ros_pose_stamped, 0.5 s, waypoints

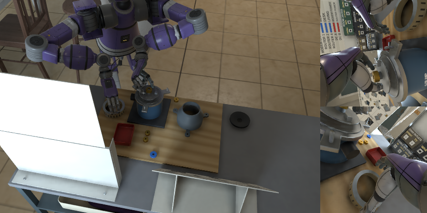R 429 -185 72, 0 -1 -100, 100 -9 0, 96, tips 15 -22 118, 21 115 118, 4 116 120, -13 117 116. L 499 -30 174, 75 33 -57, -41 91 0, 26, tips 15 -18 124, 15 -75 125, 6 -43 74, -10 -40 66. Base. Camera 1389 -337 1148, -60 25 -76, 38 93 1
right_pose: {position: {x: 0.4292, y: -0.1850, z: 0.0722}, orientation: {x: 0.737, y: 0.676, z: -0.001, w: 0.003}}
right_gripper: {position: 0.0960}
right_thumb: {thumb_x: 0.0152, thumb_y: -0.0216, thumb_z: 0.1179}
right_index: {index_x: 0.0215, index_y: 0.1151, index_z: 0.1184}
right_middle: {middle_x: 0.0035, middle_y: 0.1158, middle_z: 0.1200}
right_ring: {ring_x: -0.0128, ring_y: 0.1167, ring_z: 0.1158}
left_pose: {position: {x: 0.4986, y: -0.0298, z: 0.1737}, orientation: {x: -0.186, y: 0.867, z: 0.095, w: 0.453}}
left_gripper: {position: 0.0261}
left_thumb: {thumb_x: 0.0151, thumb_y: -0.0182, thumb_z: 0.1243}
left_index: {index_x: 0.0153, index_y: -0.0753, index_z: 0.1254}
left_middle: {middle_x: 0.0061, middle_y: -0.0434, middle_z: 0.0745}
left_ring: {ring_x: -0.0099, ring_y: -0.0401, ring_z: 0.0663}
base: {forward: 0.0000, left: 0.0000, turn_left: 0.000}

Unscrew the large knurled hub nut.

right_pose: {position: {x: 0.4364, y: -0.2547, z: 0.0827}, orientation: {x: 0.691, y: 0.723, z: -0.002, w: 0.004}}
right_thumb: {thumb_x: 0.0152, thumb_y: -0.0209, thumb_z: 0.1177}
right_index: {index_x: 0.0214, index_y: 0.1145, index_z: 0.1183}
right_middle: {middle_x: 0.0036, middle_y: 0.1158, middle_z: 0.1199}
right_ring: {ring_x: -0.0127, ring_y: 0.1168, ring_z: 0.1157}
left_pose: {position: {x: 0.4985, y: -0.0297, z: 0.1737}, orientation: {x: -0.187, y: 0.867, z: 0.096, w: 0.453}}
left_gripper: {position: 0.0146}
left_thumb: {thumb_x: 0.0152, thumb_y: -0.0261, thumb_z: 0.1243}
left_index: {index_x: 0.0154, index_y: -0.0666, index_z: 0.1255}
left_middle: {middle_x: 0.0060, middle_y: -0.0433, middle_z: 0.0741}
left_ring: {ring_x: -0.0099, ring_y: -0.0402, ring_z: 0.0663}
base: {forward: 0.0000, left: -0.0001, turn_left: 0.000}
